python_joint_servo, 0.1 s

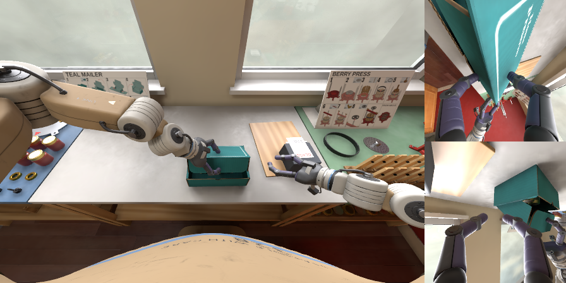R joints 37 79 -83 133 6 -21 -31, 363 -237 938, 65 54 -53, -63 77 0, 27, tips 0 -22 146, 0 21 147. L joints 93 17 -108 114 -39 -22 -7, 367 -21 948, 26 -54 -80, 95 1 30, 51, tips 0 30 146, 0 -38 147. Torso joints 539. Base. Head 0 52. Camera 92 -2 1402, 62 0 -79, 0 -100 0
right.servo_j([0.640, 1.383, -1.443, 2.322, 0.112, -0.360, -0.546])
right.gripper.move(0.027)
right.move_thumb(0.000, -0.022, 0.146)
right.move_index(0.000, 0.021, 0.147)
left.servo_j([1.623, 0.292, -1.887, 1.983, -0.682, -0.390, -0.128])
left.gripper.move(0.051)
left.move_thumb(0.000, 0.030, 0.146)
left.move_index(0.000, -0.038, 0.147)
torso.move(0.539)
base.move(0.000, 0.000, 0.000)
head.move(0.001, 0.901)

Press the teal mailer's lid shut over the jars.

right.servo_j([0.643, 1.382, -1.441, 2.320, 0.106, -0.359, -0.541])
right.gripper.move(0.028)
right.move_thumb(0.000, -0.022, 0.145)
right.move_index(0.000, 0.022, 0.147)
left.servo_j([1.557, 0.277, -1.942, 2.045, -0.623, -0.616, -0.207])
left.gripper.move(0.037)
left.move_thumb(0.000, 0.027, 0.145)
left.move_index(0.000, -0.031, 0.146)
head.move(0.004, 0.899)
